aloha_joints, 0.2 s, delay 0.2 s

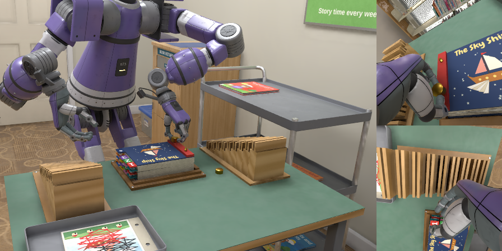R joints 5 36 32 130 67 -99 145, 365 -309 181, 64 65 -42, -30 -30 -91, 28, tips 15 26 125, 21 68 126, 4 69 125, -12 69 121. L joints 105 14 -127 125 -150 90 -47, 356 13 75, 1 1 -100, -100 -10 -1, 11, tips 17 -28 107, 18 -64 109, 7 -45 62, -10 -43 56. Torso joints 458. Base. Camera 1293 -787 538, -70 64 -31, 66 75 4
[1.837, 0.242, -2.215, 2.190, -2.613, 1.563, -0.812, 0.12, 0.017, -0.028, 0.107, 0.018, -0.064, 0.109, 0.007, -0.045, 0.062, -0.010, -0.043, 0.056, 0.083, 0.624, 0.553, 2.275, 1.165, -1.730, 2.529, 0.29, 0.015, 0.026, 0.125, 0.021, 0.068, 0.126, 0.004, 0.069, 0.125, -0.012, 0.069, 0.121, 0.458, 0.000, 0.000, 0.000]

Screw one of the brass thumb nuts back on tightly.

[1.706, 0.178, -2.048, 2.059, -2.408, 1.813, -0.548, 0.17, 0.016, -0.024, 0.107, 0.017, -0.067, 0.109, 0.007, -0.045, 0.062, -0.010, -0.042, 0.056, 0.083, 0.624, 0.553, 2.273, 1.165, -1.730, 2.528, 0.29, 0.015, 0.026, 0.125, 0.021, 0.069, 0.126, 0.004, 0.068, 0.125, -0.012, 0.068, 0.121, 0.458, 0.000, 0.000, 0.000]
